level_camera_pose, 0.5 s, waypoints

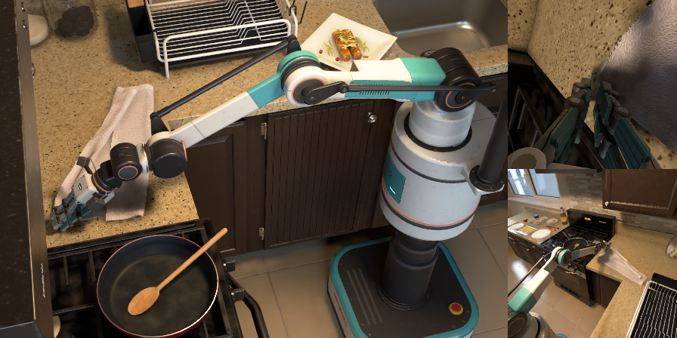R -487 1501 1173, -72 67 -19, 59 73 33, 12. Camera 2446, 0 74 67, 100 -1 0
R378875543428567481559573533012

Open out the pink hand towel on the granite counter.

R378873543428567481559573533027
